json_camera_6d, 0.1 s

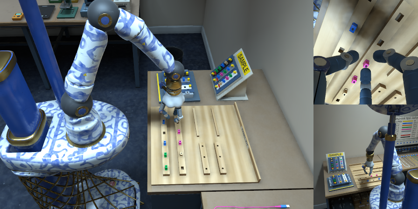R 71 51 1172, 2 70 71, 100 -5 1, 26, tips 0 -21 146, 18 11 146, -18 10 146. Base. Camera 962, -1 -70 -71
{"arm": {"position": [0.071, 0.051, 1.172], "rotation": [-0.045, -0.711, 0.702, 0.999, -0.049, 0.014], "gripper": 0.026, "thumb": [0.000, -0.021, 0.146], "index": [0.018, 0.011, 0.146], "middle": [-0.018, 0.010, 0.146]}, "base": [0.000, 0.000, 0.000]}

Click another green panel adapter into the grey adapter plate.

{"arm": {"position": [0.058, 0.089, 1.135], "rotation": [-0.036, -0.709, 0.704, 0.999, -0.037, 0.014], "gripper": 0.026, "thumb": [0.000, -0.021, 0.146], "index": [0.019, 0.011, 0.147], "middle": [-0.019, 0.011, 0.147]}, "base": [0.000, 0.000, 0.000]}
